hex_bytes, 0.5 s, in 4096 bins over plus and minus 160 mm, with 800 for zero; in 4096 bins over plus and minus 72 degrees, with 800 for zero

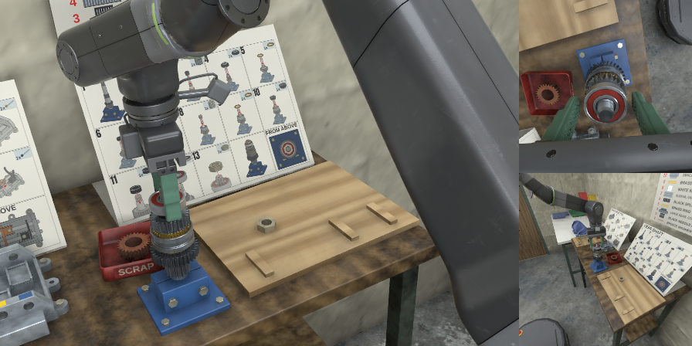R -151 430 695, 0 100 0, 34 0 -94, 62. Camera 614, -3 50 87, 100 6 0

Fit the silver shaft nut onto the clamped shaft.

8307E05AE8008008006FD
